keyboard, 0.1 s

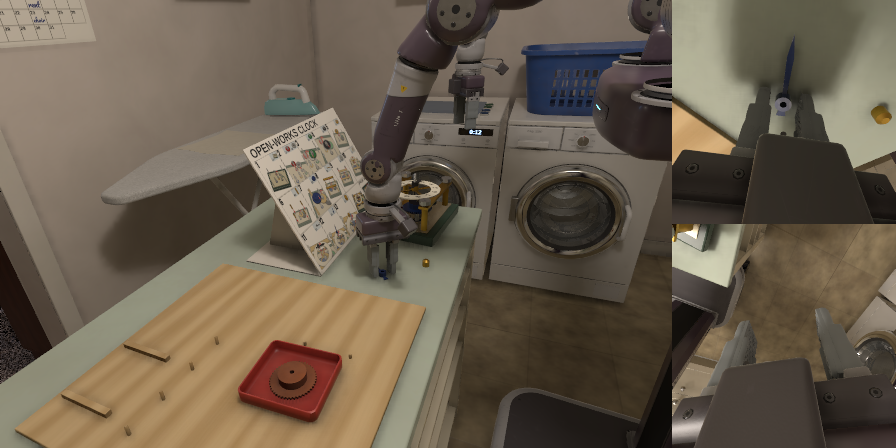R 336 266 1127, 0 100 0, -17 0 99, 60. L 68 459 713, -1 100 0, 97 1 25, 27. Base. Camera 478, -3 44 90, 100 6 0

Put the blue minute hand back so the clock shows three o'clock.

L> f2
